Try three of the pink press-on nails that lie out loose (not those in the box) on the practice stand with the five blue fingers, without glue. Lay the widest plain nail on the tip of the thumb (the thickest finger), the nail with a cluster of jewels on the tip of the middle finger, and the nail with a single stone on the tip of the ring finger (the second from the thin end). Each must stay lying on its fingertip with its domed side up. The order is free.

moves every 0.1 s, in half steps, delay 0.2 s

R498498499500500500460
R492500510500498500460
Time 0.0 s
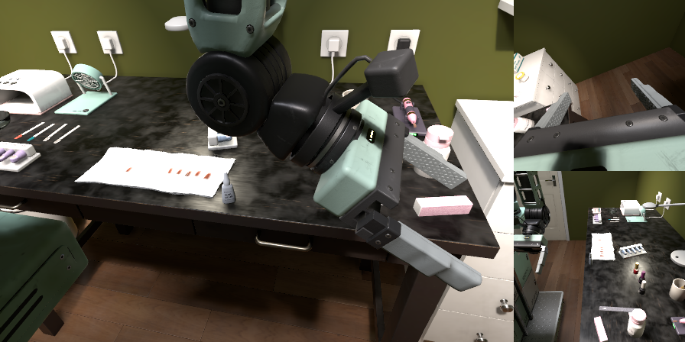C536 R543555301582550471464506407110e491441306

R482502527499494502460
R470504552498486506500
R460506570498482510460
R449510581497476512460
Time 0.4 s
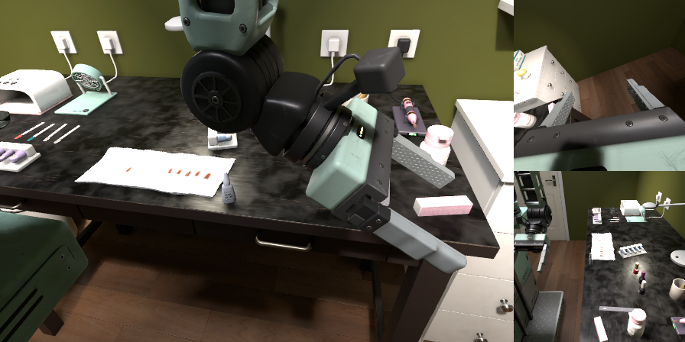C536 R541555305582550473466505406081e490441308

R441510584496472514460
R438510582496468516489
R433512583496466516500
R430512579495464517500
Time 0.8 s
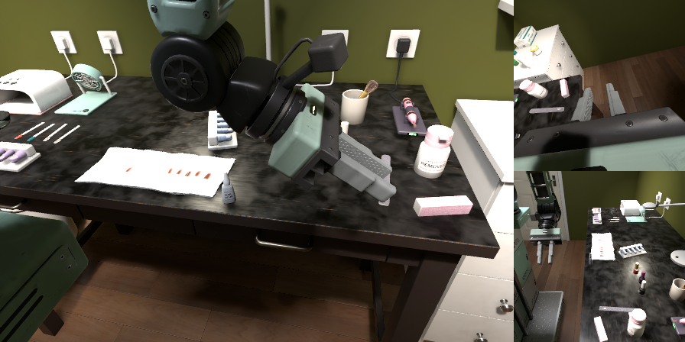C536 R531558321581557486483501401023e485441313

R426514575495464517500e479492509
R423512572496462520500
R420514568496462520500
R416512567495462517500
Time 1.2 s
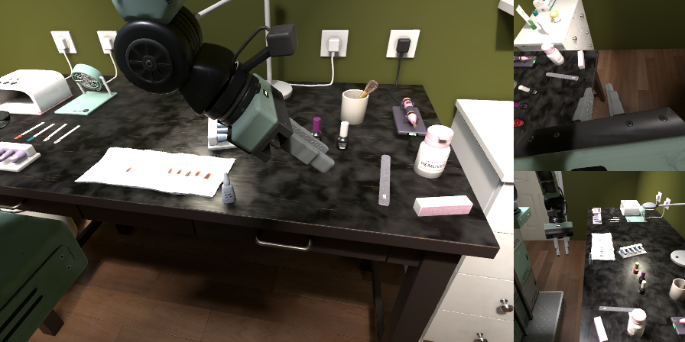C536 R517561337575566504508497400024e479439316

R414514562495464517500
R412514556495464517500
R409514553497466518500
R408514549498468516500
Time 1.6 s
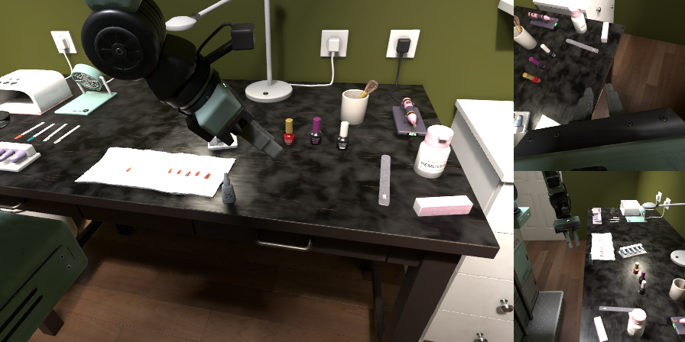C536 R500564351563576519534496406024e474437318

R411512543496472514500
R418512535497476512500e488506519
R428510528498480510500e492508518
R443508522500486506500e493508517
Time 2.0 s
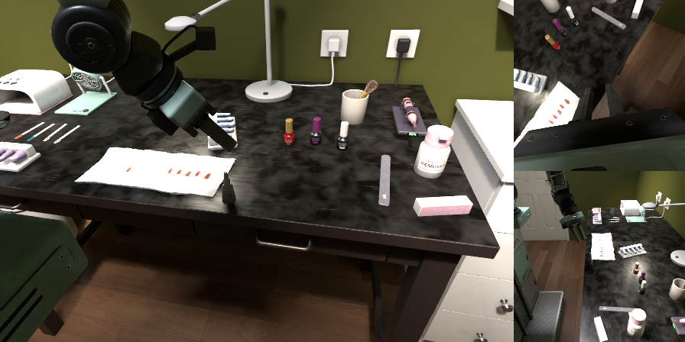C536 R482567361549582529554498416024e470437321

R456504517498490504500
R469502511498494504500
R486500503
hold
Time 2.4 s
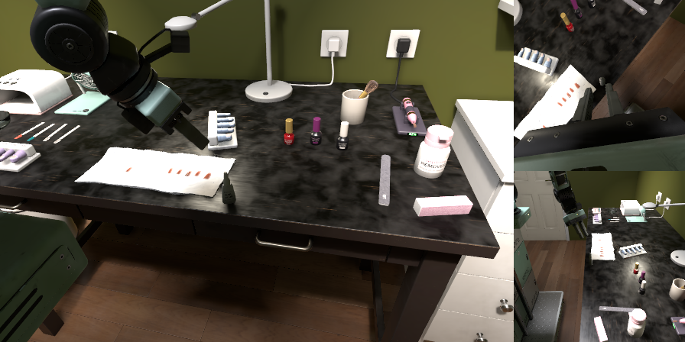C536 R471568366542585533562499421024e468439325

hold
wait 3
R497496497
hold
hold
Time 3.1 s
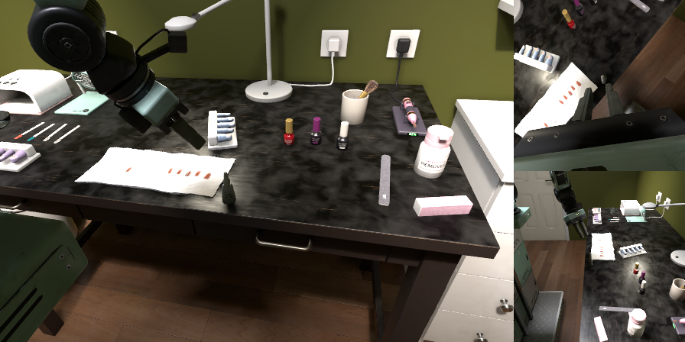C536 R470569366541585533562500422024e467439325

hold
R486508512500494500490
R474518526499486502500
R463530537498476504500
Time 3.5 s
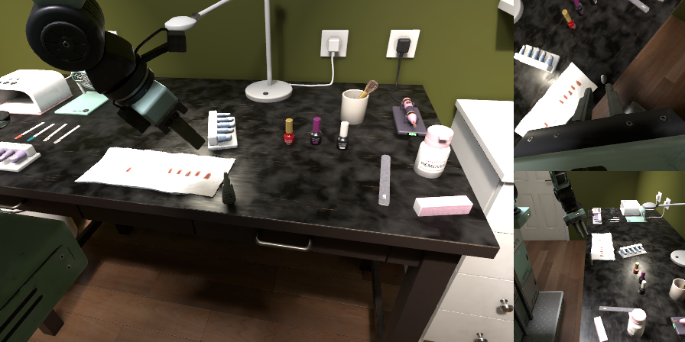C536 R470568366541585533562500422024e467439325

R458536543497468503500
R456540544497466503500
R457540541497464503500
R461540536497464503500
